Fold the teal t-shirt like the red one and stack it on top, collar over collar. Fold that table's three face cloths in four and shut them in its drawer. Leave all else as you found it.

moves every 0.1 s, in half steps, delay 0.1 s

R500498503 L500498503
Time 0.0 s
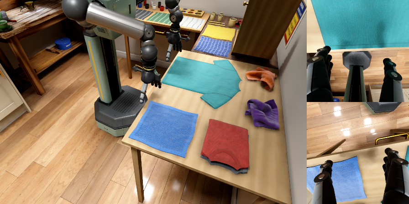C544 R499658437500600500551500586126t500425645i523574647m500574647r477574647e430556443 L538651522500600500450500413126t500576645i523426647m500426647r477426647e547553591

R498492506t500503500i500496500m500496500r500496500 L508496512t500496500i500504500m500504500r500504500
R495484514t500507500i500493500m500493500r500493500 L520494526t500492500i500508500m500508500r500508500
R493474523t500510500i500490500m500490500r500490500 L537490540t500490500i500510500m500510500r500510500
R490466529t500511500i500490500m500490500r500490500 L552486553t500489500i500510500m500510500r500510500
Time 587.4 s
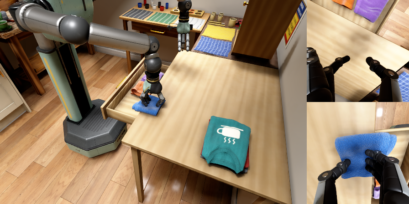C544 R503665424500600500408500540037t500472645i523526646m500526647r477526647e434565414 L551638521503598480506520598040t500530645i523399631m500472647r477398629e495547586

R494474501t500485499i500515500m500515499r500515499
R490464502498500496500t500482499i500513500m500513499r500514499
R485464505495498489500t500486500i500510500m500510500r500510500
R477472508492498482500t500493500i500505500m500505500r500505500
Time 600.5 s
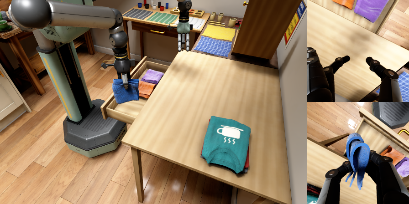C544 R469644435504600492482508598009t500486646i523515646m500512647r477515647e412545399 L551638521503598480506520598040t500530645i523399631m500472647r477398629e495548586

R489516500503528501500
R491518500501528502500
R494522501499526503500
R494528501499526503500
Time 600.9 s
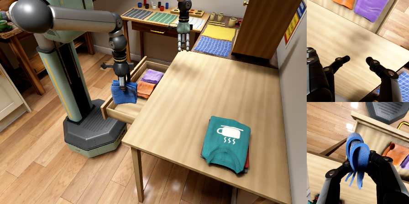C544 R467648435501600493503507600009t500486646i523515646m500512647r477515647e413549398 L551638521503598480506520598040t500530645i523399631m500472647r477398629e495548586

R495532498498528501500e519518509
R495534498496528502500
R494538501496526502500
R496538500498526501500
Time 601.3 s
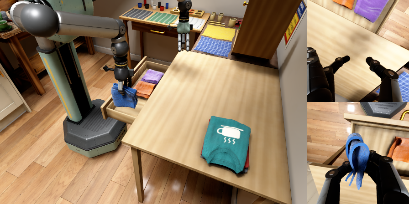C544 R466655435498600492524509597009t500486646i523515646m500512647r477515647e416552399 L551638521503598480506520598040t500530645i523399631m500472647r477398629e495548586

R498530501498522501500
R498520501500514500500
R498510501499506498500
hold
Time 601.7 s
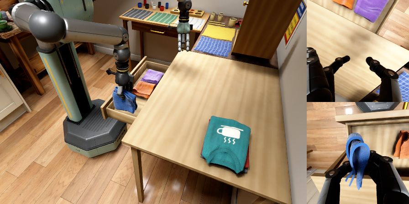C544 R466662435495600491538510592009t500486646i523515646m500512647r477515647e419557399 L551638521503598480506520598040t500530645i523399631m500472647r477398629e495548586

hold
hold
hold
hold
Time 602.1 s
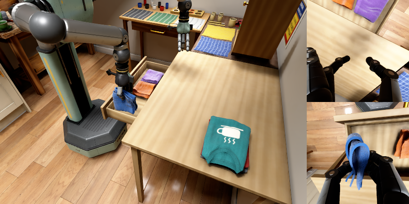C544 R466663435496600491539510592009t500486646i523515646m500512647r477515647e419557399 L551638521503598480506520598040t500530645i523399631m500472647r477398629e495548586

hold
hold
hold
hold
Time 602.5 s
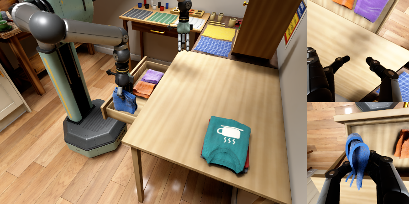C544 R466663435496600491539510592009t500486646i523515646m500512647r477515647e419557399 L551638521503598480506520598040t500530645i523399631m500472647r477398629e495548586

hold
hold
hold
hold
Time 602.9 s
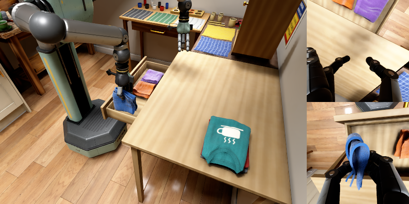C544 R466663435496600491539510592008t500486646i523515646m500512647r477515647e419557399 L551638521503598480506520598040t500530645i523399631m500472647r477398629e495548586

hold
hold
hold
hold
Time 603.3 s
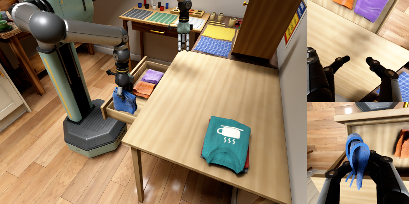C544 R466663435496600491539510592009t500486646i523515646m500512647r477515647e419557399 L551638521503598480506520598040t500530645i523399631m500472647r477398629e495548586

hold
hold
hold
R499504503498500501500
R502510506496500502500
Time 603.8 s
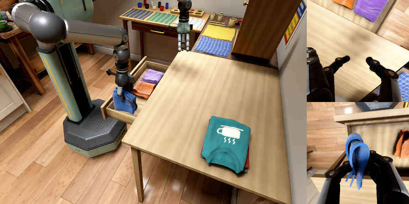C544 R466663435496599491539510592008t500486646i523515646m500512647r477515647e419557399 L551638521503598480506520598040t500530645i523399631m500472647r477398629e495548586

R504516509494502502500
R505520511494502502500
R505522511493500503500
R503524512491500504500
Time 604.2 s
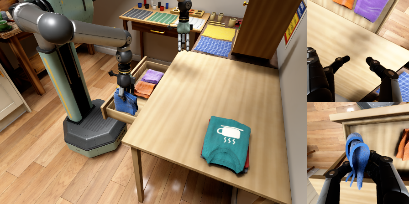C544 R467667436494599487539514591008t500486646i523515646m500512647r477515647e423559403 L551638521503598480506520598040t500530645i523399631m500472647r477398629e495548586

R502524510490500502500
R501524508490500502500
R501524508491500504500
R503524512491500504500e535512540
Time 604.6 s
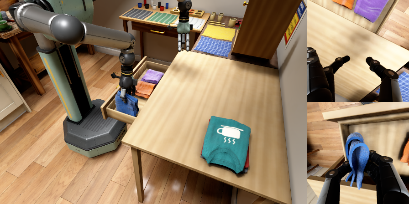C544 R468673438491598480539522590008t500486646i523515646m500512647r477515647e430563409 L551638521503598480506520598040t500530645i523399631m500472647r477398629e495548586

R504522514491500504500e534506542
R505520515491500504500e536508548
R505520515491500504500e534510548
R505520517490500502500e531512547
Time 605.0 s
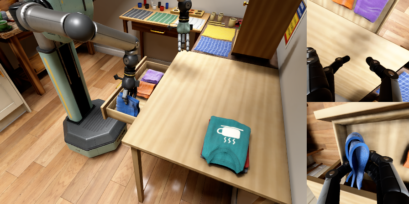C544 R469678441488595473538530588008t500486646i523515646m500511647r477515647e437565417 L551637521503598480506520598040t500530645i523399631m500472647r477398629e495548586

R503520518490500502500e527516543
R505518515493500503500e523516538
R505520515494500502500
R505520517494500502500
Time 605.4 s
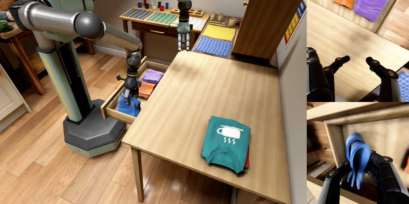C544 R471682444486593468537536586008t500485647i523515646m500511647r477515647e443567427 L551638521503598480506520598040t500530645i523399631m500472647r477398629e495547586

R505518517493500503500
R505518517493500503500
R503518518
R503520518496500500500
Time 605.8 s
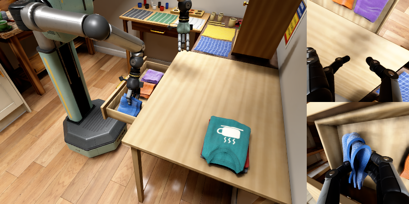C544 R473687449483591463536541584008t500485647i523515646m500511647r477515647e447572435 L551638521503598480506520598040t500530645i523399631m500472647r477398629e495547586

R505518515496500500500
R505518515496500502500
R503514512
R501510508
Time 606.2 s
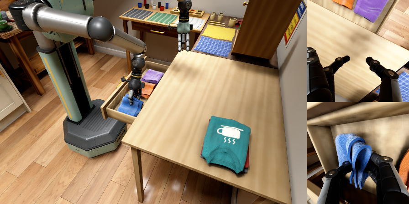C544 R474690452482590460536543583008t500485647i523515646m500511647r477515647e449577441 L551638521503598480506520598040t500530645i523399631m500472647r477398629e495547586

hold
R497500499
hold
hold
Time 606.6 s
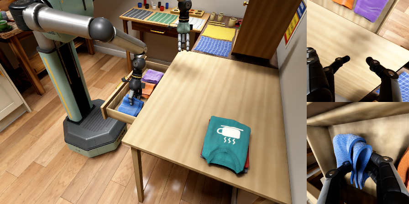C544 R474692453482590460536544583008t500485647i523515646m500511647r477515647e449578443 L551638521503598480506520598040t500530645i523399631m500472647r477398629e495547586

hold
hold
hold
R497500497
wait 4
R497498499504500498500t500500498i500498500m500502500r500499500
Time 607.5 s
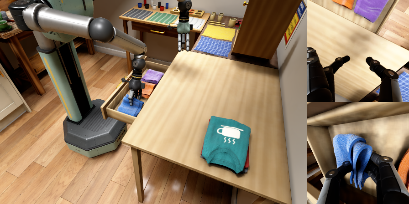C544 R474692453482590460536544583008t500485647i523515646m500511647r477515647e449579443 L551638521503598480506520598040t500530645i523399631m500472647r477398629e495547586

R497500499507500497500t500496498i500502500m500506500r500502500
R498500501511500495500t500491497i500506500m500511500r500506500
R500498504511500495500t500487498i500509500m500514499r500509500
R502498504509500496500t500486499i500511500m500514500r500511500
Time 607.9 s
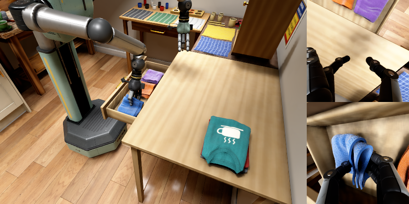C544 R474692453484592465536539585017t500482645i523516646m500517647r477516647e448578439 L551638521503598480506520598040t500530645i523399631m500472647r477398629e495547586

R500498504509500496500t500488500i500512500m500511500r500512500
R500498504509500496500t500489501i500512500m500509500r500512500
R500496504509500496500t500490501i500512500m500509500r500512500
R500496504509500496500t500491501i500509500m500508500r500510500
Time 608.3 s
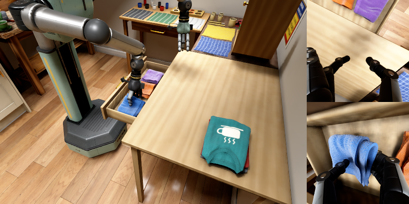C544 R475692454487595471537532587045t500468644i523530647m500531646r477529647e446577434 L551638521503598480506520598040t500530645i523399631m500472647r477398629e495547586

R500496504511500495500t500494500i500506500
R500496504511500495500
R500496504508500494500
R502494506508500494500
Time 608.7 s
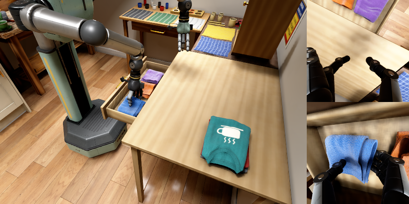C544 R475692455490597478538524589060t500460645i523538647m500538646r477538647e444576429 L551638521503598480506520598040t500530645i523399631m500472647r477398629e495547586

R501494506509500496500
R500494504509500496500
R500494504509500496500
R500492504509500496500
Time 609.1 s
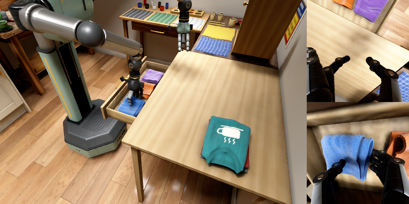C544 R476691457493599484539517591062t500459645i523538647m500538646r477539647e442575425 L551638521503598480506520598040t500530645i523399631m500472647r477398629e495547586

R500492504511500495500e490492482 Le499502494
R500492504511500495500
R500494504509500496500
R499496503
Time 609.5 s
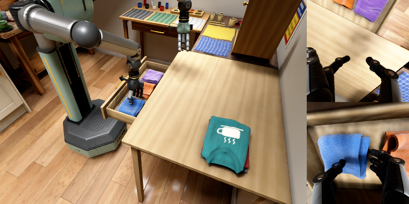C544 R476690458496600492539509592062t500459645i523538647m500539646r477539647e439573420 L551638521503598479506520598040t500530645i523399631m500472647r477398629e495547586

hold
hold
hold
hold
R497486499t500504500i500497500m500497500r500496500
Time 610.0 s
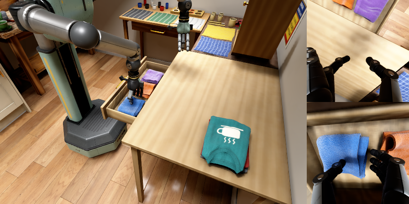C544 R477689459497600494539507592062t500459645i523538647m500539646r477539647e439573419 L551638521503598480506520598040t500530645i523399631m500472647r477398629e495547586

R497470499502500499500t500505500i500495500m500495500r500495500
R497456499t500505500r500495500
R496450500502500499500t500505500i500495500m500495500r500495500
R497444499t500505500i500495500m500495500r500495500
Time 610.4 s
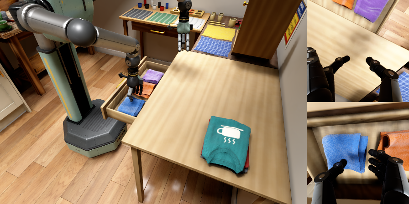C544 R476683459498600495539506592054t500463645i523534647m500534646r477534647e437570417 L551638521503598480506520598040t500530645i523399631m500472647r477398629e495547586

R496444500502500499500t500505500i500495500m500495500r500495500
R489446500503500497500t500505500i500495500m500495500r500494500
R482448499502500495500t500505500i500495500m500495500r500494500e481468482
R474450500502500495500t500505500i500495500m500495500r500494500e479468483
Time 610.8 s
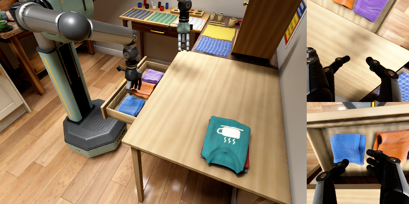C544 R475671459500600496539504592043t500468645i523529647m500529647r477528647e434563414 L551638521503598480506520598040t500530645i523399631m500472647r477398629e495547586

R467454504502500495500t500505500i500495500m500495500r500494500e476470480
R459464505502500495500t500505500i500495500m500495500r500494500
R454472505502500495500t500505500i500495500m500495500r500494500
R449482507499500494500t500505500i500495500m500495500r500494500
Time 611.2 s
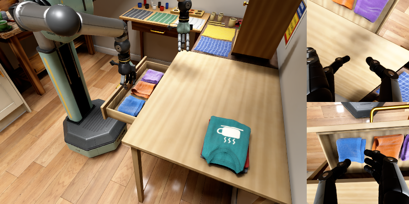C544 R468662459504600497539501592032t500474645i523523647m500523647r477521647e428556409 L551638521503598480506520598040t500530645i523399631m500472647r477398629e495547586

R446490510497500493500t500505500i500495500m500495500r500494500
R445494513498500494500t500505500i500495500m500495500r500494500
R445496513498500494500t500505500i500495500m500495500r500494500
R445498513498500494500t500505500i500495500m500495500r500494500e497494497
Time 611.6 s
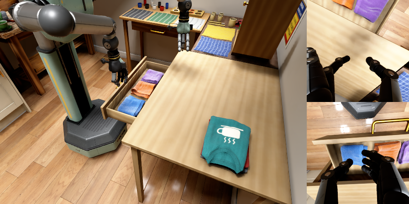C544 R457660462509600496539500592021t500479645i523518647m500518647r477515647e425554405 L551638521503598480506520598040t500530645i523399631m500472647r477398629e495547586

R446498512498500496500t500505500i500495500m500495500r500494500e498492501
R456498510498500496500t500505500i500495500m500495500r500494500
R470498506t500505500i500495500m500495500r500494500
R485498505t500505500i500495500m500495500
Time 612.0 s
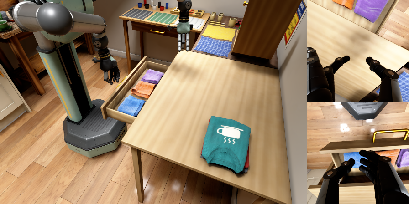C544 R447660464512599495539500592011t500484645i523513647m500513647r477509647e424553405 L551638521503598480506520598040t500530645i523399631m500472647r477398629e495547585

Rt500505500i500495500m500495500
Rt500505500i500495500m500495500
Rt500505500i500495500m500495500
Rt500505500m500497500
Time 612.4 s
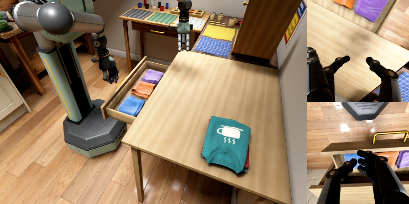C544 R446660464513599495539500592000t500490645i523507647m500507647r477505647e424553406 L551638521503598480506520598040t500530645i523399631m500472647r477398629e495547585

Rt500505498i500497499m500497499r500497499
R492500501t500508497i500496498m500495498r500495498
R485504505501500497500t500503498i500498499m500496498r500498499
R476510510500500496500t500503499
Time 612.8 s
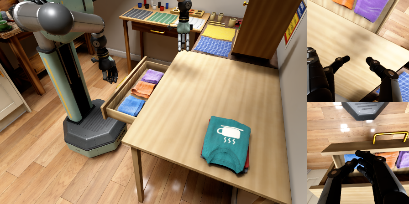C544 R445660465513599495539500592000t500493645i523502646m500506647r477502646e424553406 L551638521503598480506520598040t500530645i523399631m500472647r477398629e495547585

R467516514498502496500
R465522515498500496500
R469528514498500494500m500496499
R474532509497500493500
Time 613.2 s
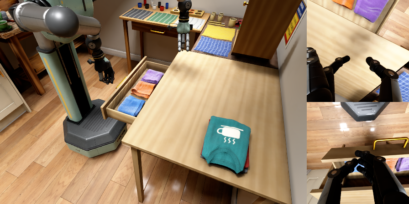C544 R439664467516599494539499592000t500492645i523502646m500506647r477502646e428557408 L551638521503598480506520598040t500530645i523399631m500472647r477398629e495547585

R481536506497500493500
R487540506498500494500t500502498m500496498
R491542504498500494500
R493544503497500493500e520538522
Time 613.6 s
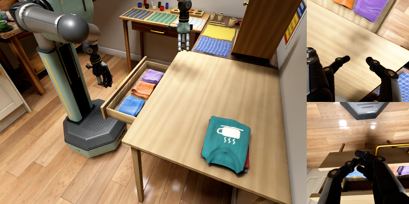C544 R436673469520598492539499592000t500492645i523502646m500506647r477502646e434565413 L551638521503598480506520598040t500530645i523399631m500472647r477398629e495547585

R496542500497500493500m500497499e516536517
R498542501497500493500e509544511
R498542501497500493500e507546510
R501540497497500493500e503540507
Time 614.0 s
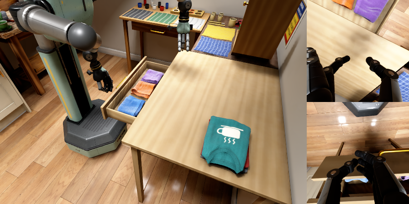C544 R435682469525596490539500592000t500492644i523502646m500506647r477502646e437574417 L551638521503598480506520598040t500530645i523399631m500472647r477398629e495547585

R505542496496500491500e503540507
R509532496497500493500
R513518494498500494500
R510508493t500503499
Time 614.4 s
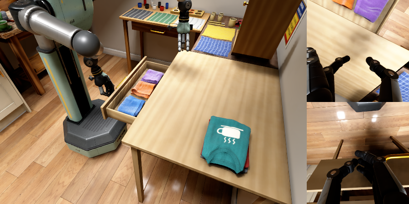C544 R437690468531594487539500592000t500492644i523502646m500506647r477502646e438582420 L551638521503598480506520598040t500530645i523399631m500472647r477398629e495547585

hold
hold
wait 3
R499498503
hold
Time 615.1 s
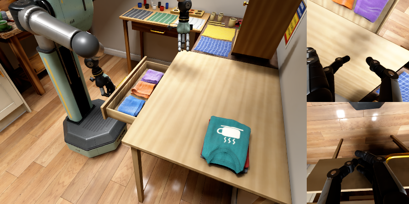C544 R439691468531594487539500592000t500492644i523502646m500506647r477502646e438582419 L551638521503598480506520598040t500530645i523399631m500472647r477398629e495547585

hold
R496500500m500496499
hold
R498498501
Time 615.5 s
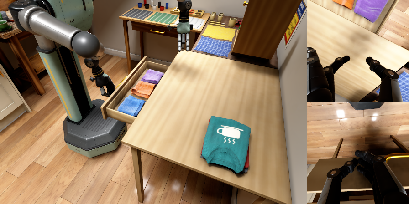C544 R439691468531594487539500592000t500492644i523502646m500506647r477502646e438583419 L551638521503598480506520598040t500530645i523399631m500472647r477398629e495547585

R504498498
R511500495499500498500m500497498
R516500491498500496500
R519500489499500494500e482508479
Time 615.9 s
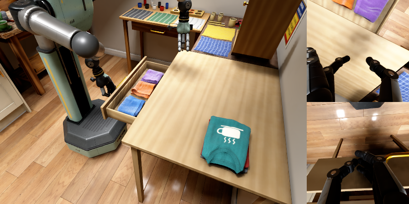C544 R439691467531594487539500592000t500492644i523502646m500506648r477502646e438582419 L551638521503598480506520598040t500530645i523399631m500472647r477398629e495547585

R529500487m500497499e477510473
R533500486498502494500e483510475
R534500483497502493500
R534500483497500493500
